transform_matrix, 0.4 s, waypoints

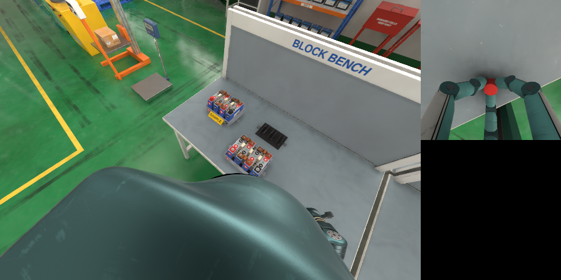R 312 -321 19, 0 0 -100, -96 -28 0, 18, tips 0 -17 152, 15 9 152, -15 8 152. Base. Camera 85 36 822, 41 27 -87, 55 -84 0
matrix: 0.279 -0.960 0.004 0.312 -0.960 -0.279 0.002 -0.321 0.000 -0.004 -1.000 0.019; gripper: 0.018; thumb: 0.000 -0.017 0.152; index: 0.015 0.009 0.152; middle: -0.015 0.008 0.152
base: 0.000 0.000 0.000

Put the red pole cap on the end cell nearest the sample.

matrix: 0.373 -0.928 -0.006 0.322 -0.928 -0.373 0.001 -0.270 -0.003 0.005 -1.000 0.071; gripper: 0.003; thumb: 0.000 -0.007 0.148; index: 0.002 0.001 0.145; middle: -0.001 0.001 0.145
